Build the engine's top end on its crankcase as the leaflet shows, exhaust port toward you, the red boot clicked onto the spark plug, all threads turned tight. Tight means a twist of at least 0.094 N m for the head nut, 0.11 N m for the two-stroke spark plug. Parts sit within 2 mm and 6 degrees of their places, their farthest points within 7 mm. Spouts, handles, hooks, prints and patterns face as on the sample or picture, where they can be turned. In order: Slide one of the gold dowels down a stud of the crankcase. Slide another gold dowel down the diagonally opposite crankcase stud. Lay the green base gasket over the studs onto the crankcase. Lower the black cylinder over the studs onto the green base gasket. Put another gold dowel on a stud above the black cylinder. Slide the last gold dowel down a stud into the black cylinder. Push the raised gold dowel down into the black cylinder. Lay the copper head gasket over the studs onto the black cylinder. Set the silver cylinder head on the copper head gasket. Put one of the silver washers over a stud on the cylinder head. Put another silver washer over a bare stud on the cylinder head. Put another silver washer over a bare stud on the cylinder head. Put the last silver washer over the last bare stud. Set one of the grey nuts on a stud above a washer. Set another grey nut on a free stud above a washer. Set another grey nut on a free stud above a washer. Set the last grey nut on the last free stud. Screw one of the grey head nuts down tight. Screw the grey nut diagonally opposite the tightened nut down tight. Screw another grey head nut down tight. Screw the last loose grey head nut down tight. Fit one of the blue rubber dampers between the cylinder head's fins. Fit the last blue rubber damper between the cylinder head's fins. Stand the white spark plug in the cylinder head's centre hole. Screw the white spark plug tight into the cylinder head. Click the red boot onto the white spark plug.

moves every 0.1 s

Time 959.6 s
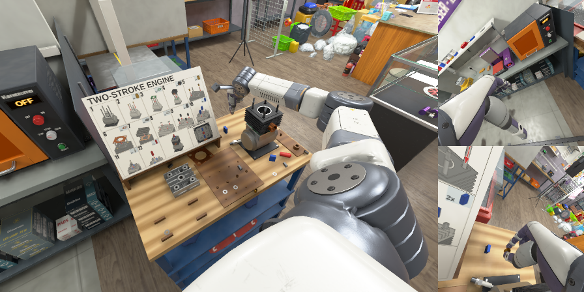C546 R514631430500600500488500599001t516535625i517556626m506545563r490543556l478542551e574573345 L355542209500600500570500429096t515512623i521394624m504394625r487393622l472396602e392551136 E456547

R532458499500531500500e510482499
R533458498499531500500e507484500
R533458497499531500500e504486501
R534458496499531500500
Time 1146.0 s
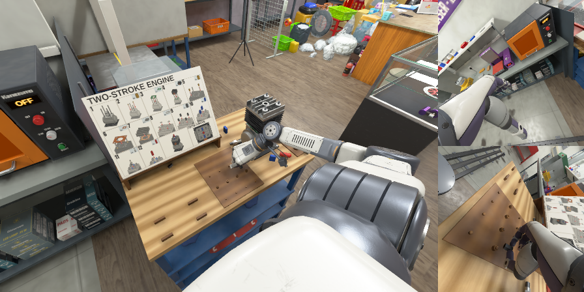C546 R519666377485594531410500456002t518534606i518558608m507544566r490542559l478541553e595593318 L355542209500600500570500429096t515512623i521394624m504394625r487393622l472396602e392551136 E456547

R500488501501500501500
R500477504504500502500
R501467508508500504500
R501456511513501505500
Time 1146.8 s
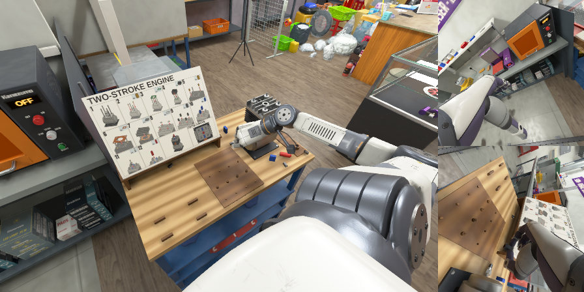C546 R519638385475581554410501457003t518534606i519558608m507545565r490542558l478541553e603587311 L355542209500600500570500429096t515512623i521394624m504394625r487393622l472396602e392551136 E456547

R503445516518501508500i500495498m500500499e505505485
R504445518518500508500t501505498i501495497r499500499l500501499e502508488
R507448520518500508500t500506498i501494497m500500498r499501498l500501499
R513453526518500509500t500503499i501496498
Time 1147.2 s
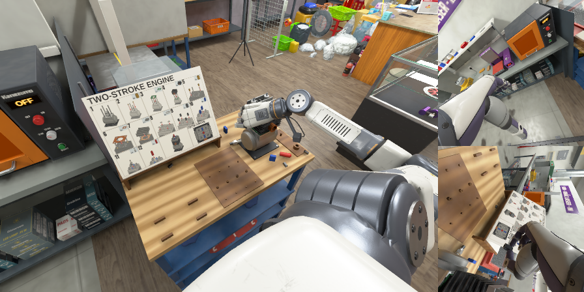C546 R520618391469565569409501458002t518534606i518557608m507545564r490542557l478541552e605589306 L355542209500600500570500429096t515512623i521394624m504394625r487393622l472396602e392551136 E456547

R521460532519500510500t500504498m499500500r500500499
R529469538519500510500m500500501r500500501l500499501
R534478541519500511500e482524504
R536486542518499511500t500503499m500500501r500500501e478523510
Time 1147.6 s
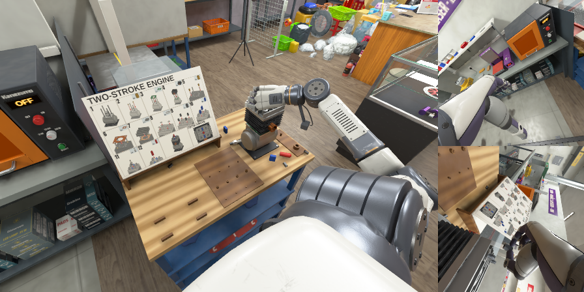C546 R530602407461538584409500458002t518534606i519558608m507545564r490543557l478541552e600598305 L355542209500600500570500429096t515512623i521394624m504394625r487393622l472396602e392551136 E456547

R536492541518499511500t500504498l501500500e476520515
R531495537516500509500t500505498i501495497m500500499r500500499
R525499531513500508500t500506497i501494496l500501499
R518503523509500505500t500507497i501493496
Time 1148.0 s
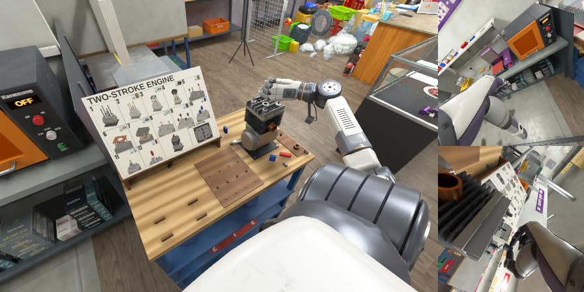C547 R541599420457517588410497456002t518534607i519557608m506545564r490543557l478541552e591604311 L355542209500600500570500429096t515512623i521394624m504394625r487393622l472396602e392551136 E456547

R512509515506500504500t500504498i500495498m500500499
R506511508t500503498i500496498m500500501l501500500
R502511503501501501500i501496498r500500501
Rl501499501
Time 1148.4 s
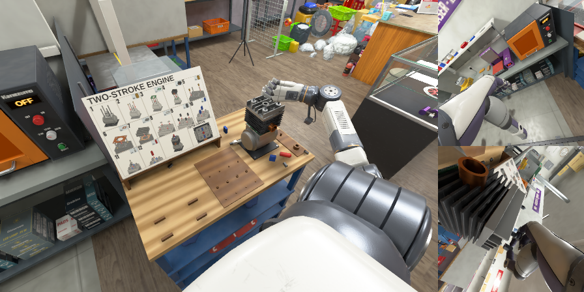C547 R545602425456508589410496456002t518534606i518557608m507545564r490543557l478542551e587606314 L355542209500600500570500429096t515512623i521394624m504394625r487393622l472396602e392551136 E456547

R500503500t500503499
hold
hold
hold
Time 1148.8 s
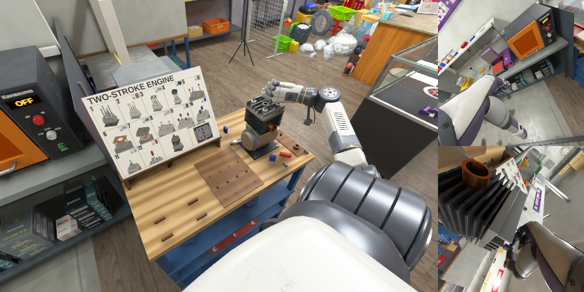C546 R545603425456508590410496457002t518534607i519557608m507545564r490543558l478541552e586606314 L355542209500600500570500429096t515512623i521394624m504394625r487393622l472396602e392551136 E456547

R500500500500500499500
R500500500499500497500
R500500500498500496500
R499501500498500496500
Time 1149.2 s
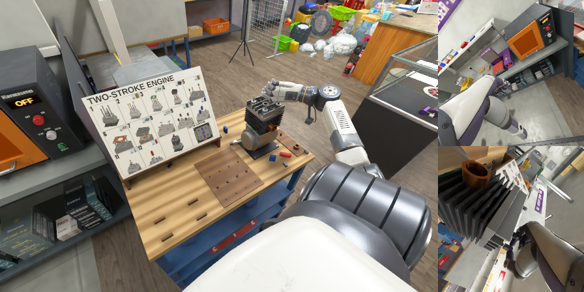C546 R545603425457511589410498457002t518534607i519557608m507545564r490543558l478541552e587605314 L355542209500600500570500429096t515512623i521394624m504394625r487393622l472396602e392551136 E456547

R500503500498500497500
R500505500
R500506501
R500507500
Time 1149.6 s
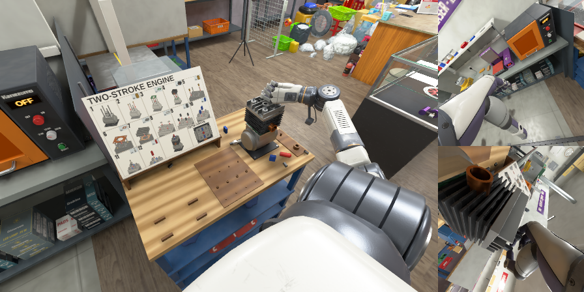C546 R545604425457513589410499457003t518533607i519557608m507545564r490543558l478541552e588605314 L355542209500600500570500429096t515512623i521394624m504394625r487393622l472396602e392551136 E456547

R500505500
hold
hold
R500501501m500500501
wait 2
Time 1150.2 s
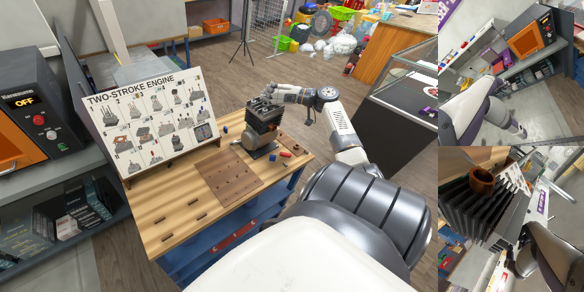C546 R545606426457513589410499457002t517534607i519557608m507545565r490543558l478541552e587605315 L355542209500600500570500429096t515512623i521394624m504394625r487393622l472396602e392551137 E456547

Rt500501499i500498499
Rt500499500i500501500m500500499
Rt500497500i500503500
Rt500495500i500505500
Rt500493501i499509500m500499503r500500502l500500502
Rt500496500i499506500m500499506r500498504l500499504
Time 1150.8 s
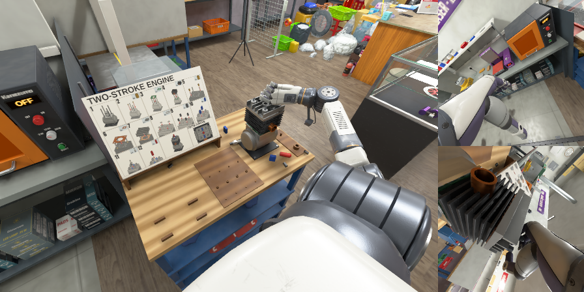C547 R545606426457513589410499457010t517528607i518563608m507544565r490543558l478541553e587605314 L355542209500600500570500429096t515512623i521394624m504394625r487393622l472396602e392551136 E456547

Rt500499500m500500506r500500504
Rm500500506r500498505l500500503
Rl500500502
Rr500499503
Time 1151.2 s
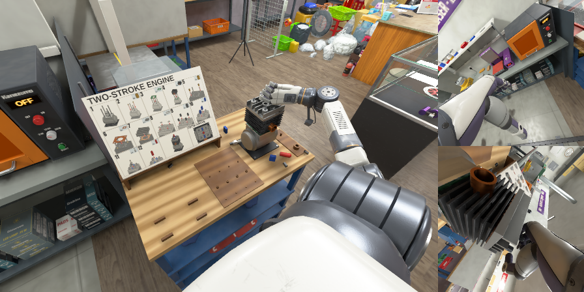C546 R545606426457513589410499457013t518527607i518566608m507544573r490540564l478540557e587605314 L355542209500600500570500429096t515512623i521394624m504394625r487393622l472396602e392551136 E456547

Rm500500501r500500502l501500501
Rl501500501
hold
Rl500499501
hold
R500499500t500499500i500501500
R500494500e504496500
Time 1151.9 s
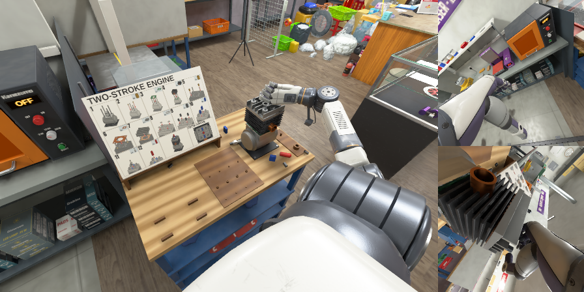C547 R545606426457513589410499457013t518527607i518567608m507544574r490540566l478539559e587605314 L355542209500600500570500429096t515512623i521394624m504394625r487393622l472396602e392551136 E456547

R500488499e506494500
R501482498e508492500
R504481495498500499500
R509488487495500497500
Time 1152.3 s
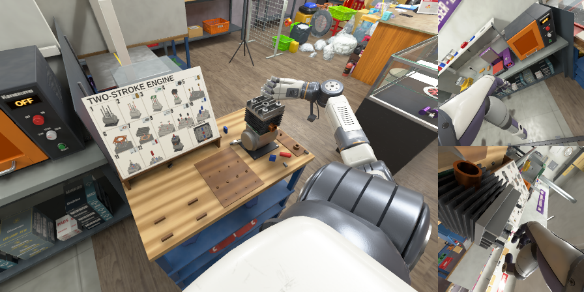C547 R546600425457514589410499457014t518527607i518567608m507544574r490540566l478539559e590603314 L355542209500600500570500429096t515512623i521394624m504394625r487393622l472396602e392551136 E456547

R515497477491500495500
R521505467486499494500
R526511459482499492500e527486471
R526520457480499491500e526485470
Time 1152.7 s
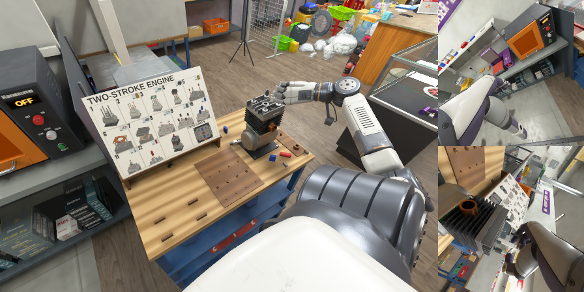C546 R554603411459535584410499456014t518527607i518567608m507544574r490540566l478539559e598599306 L355542209500600500570500429096t515512623i521394624m504394625r487393622l472396602e392551136 E456547

R524528459479500490500e522486472
R520539465479500490500e516489479
R515546472479500490500e511490487
R511552477480500491500e508491494
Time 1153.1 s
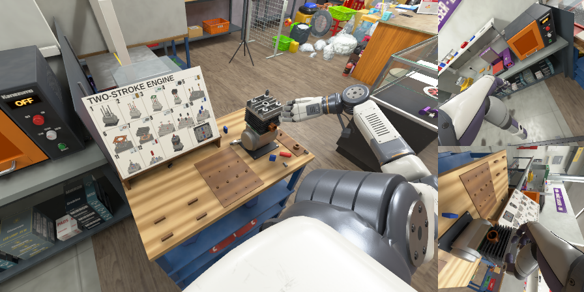C546 R562619398465562571410499457014t518527607i518567608m507544574r490540566l478539559e605594298 L355542209500600500570500429096t515512623i521394624m504394625r487393622l472396602e392551136 E456547

R509553481480501491500e505491499
R509554481480501490500e504491503
R509554481481501490500e502492507
R508554482481501490500e500494510
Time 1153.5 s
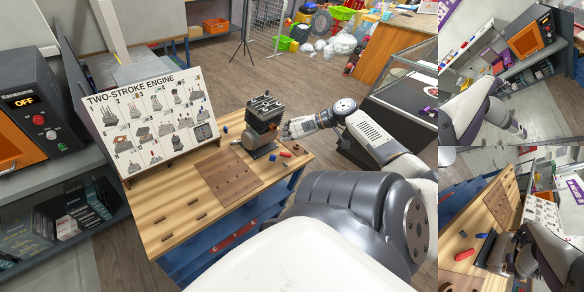C546 R566640390475581553409500458014t518527607i518567608m507544574r490540566l478539559e607591298 L355542209500600500570500429096t515512623i521394624m504394625r487393622l472396602e392551136 E456547

R508553483481501491500e497495514
R507548484483501492500e496497515
R506542487486500493500
R504537491490500495500
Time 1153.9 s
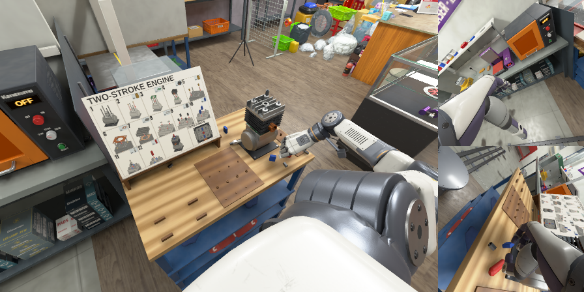C547 R569659383485593534409500458014t518527607i518567608m507544574r490540566l478539559e605590303 L355542209500600500570500429096t515512623i521394624m504394625r487393622l472396602e392551136 E456547

R502530495
R501522498498500499500
R500514499
hold
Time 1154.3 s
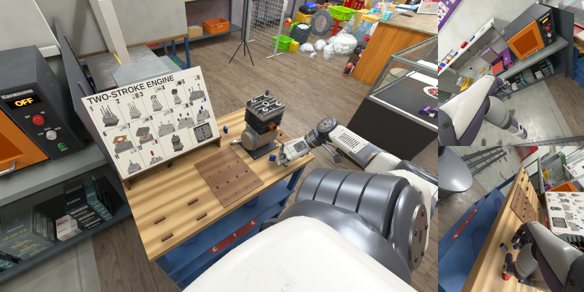C547 R569667382486594531409500458014t518527607i518567608m507544574r490540566l478539559e603593306 L355542209500600500570500429096t515512623i521394624m504394625r487393622l472396602e392551136 E456547

hold
hold
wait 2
R500503501499501500500
R500507501
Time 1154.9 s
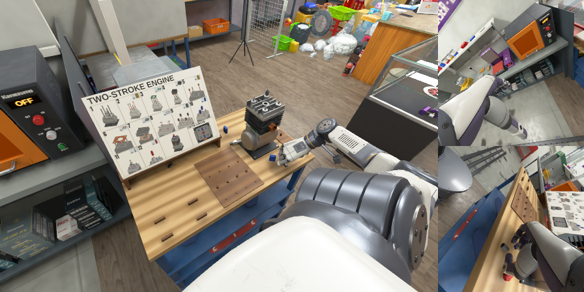C546 R569667382486594531409500459014t518527607i518567608m507544574r490540566l478539559e602593306 L355542209500600500570500429096t515512623i521394624m504394625r487393622l472396602e392551136 E456547

R500510500
R500511499
R500509500
R500507500
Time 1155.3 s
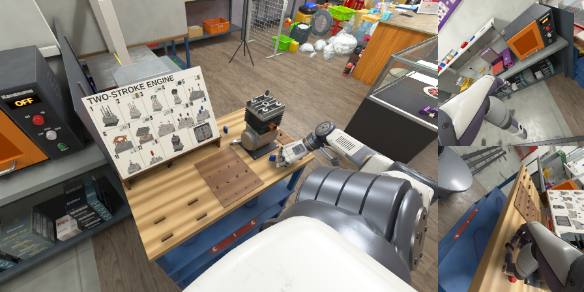C546 R569671382486594531409500459014t518527607i518567608m507544574r490540566l478539559e601595306 L355542209500600500570500429096t515512623i521394624m504394625r487393622l472396602e392551136 E456547

R500505500
hold
hold
hold
Rt500505500i500495501
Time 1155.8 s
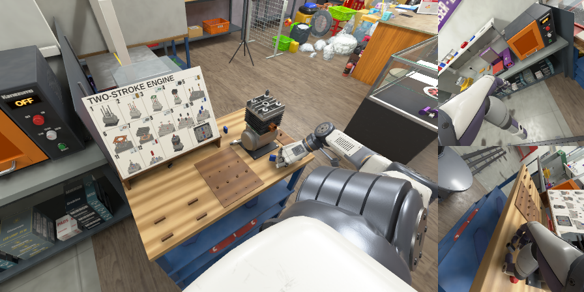C546 R569672383486594531409500459014t518527607i518567607m507544574r490540566l478539559e600596307 L355542209500600500570500429096t515512623i521394624m504394625r487393622l472396602e392551136 E456547

hold
Ri500495500
Rt500502500i501495500
Ri501495500
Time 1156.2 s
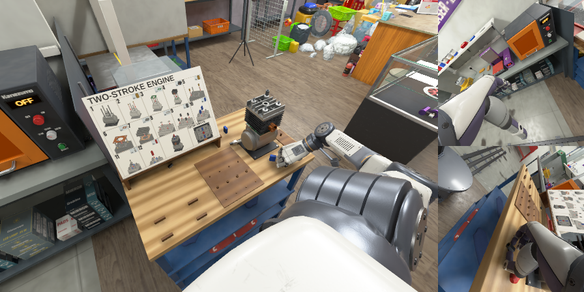C546 R569672383486594531409500459006t518532607i518561608m507544574r490540566l478539559e600596307 L355542209500600500570500429096t515512623i521394624m504394625r487393622l472396602e392551136 E456547

Rt500502499i501495500
Rt500500499i499500500
Rt500501499i500499499m500500499r500500499
Rt500502499i500498499m500500497r500500497l501500497
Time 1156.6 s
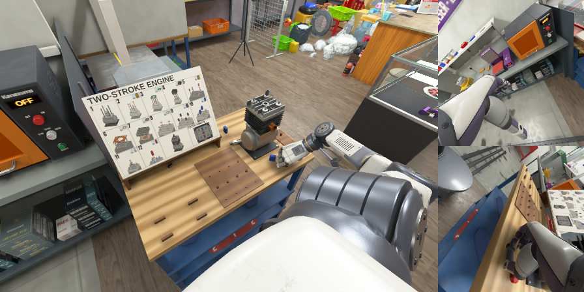C546 R569672383486594531409500459004t517532606i518559607m507544573r490540566l478539559e600596307 L355542209500600500570500429096t515512623i521394624m504394625r487393622l472396602e392551136 E456547

hold
Rt501503499i501496499m500500497r500500497
Rm500500497r500500497l501501498
Rm500500497l501501498
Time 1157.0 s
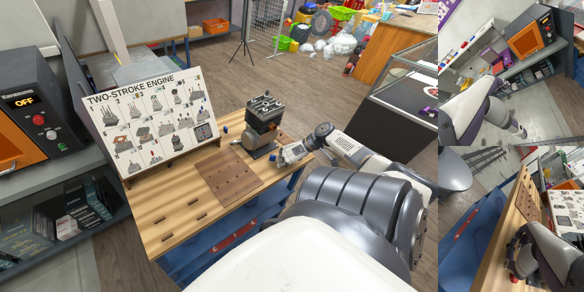C546 R569672383486594531409500459003t518533606i519558607m507544569r490540562l479540555e600596307 L355542209500600500570500429096t515512623i521394624m504394625r487393622l472396602e392551136 E456547

Rt500503499m500500497r500500497l500500498
R500499500t500505498i500494498m500500497l500500498
R500497500t500507497i501493497m500500497r500501497
R500495500t501505497m500500497l500501498
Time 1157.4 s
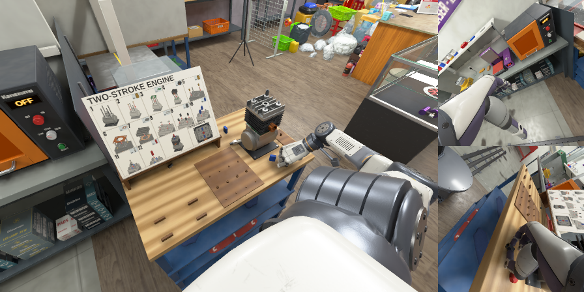C546 R569671382486594531409500459002t517534606i518558608m507544565r490541559l479540553e600595306 L355542209500600500570500429096t515512623i521394624m504394625r487393622l472396602e392551136 E456547

R500493500t501503499i501496498m500501498r500501498
R500492500r500501499l500501499
R500492500t500502499r499502499
Rm500500501r499501500
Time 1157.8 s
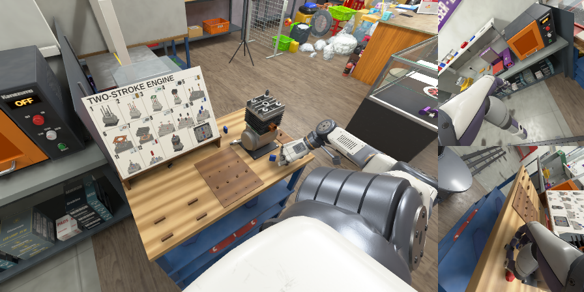C546 R569668382486594531409500459002t518534606i519558607m507545564r490542557l478541552e602594306 L355542209500600500570500429096t515512623i521394624m504394625r487393622l472396602e392551136 E456547

Rl500500501
R500499500
hold
hold
hold
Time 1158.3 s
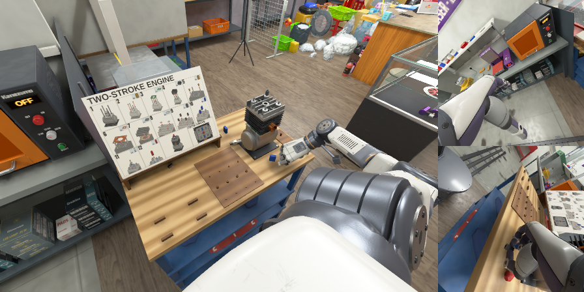C546 R569668382486594531409500459002t518534606i519558608m507545565r489542558l478541553e602594306 L355542209500600500570500429096t515512623i521394624m504394625r487393622l472396602e392551136 E456547

R500495500
R499490501501500500500
R498481503504498502500
R497474505508497504500
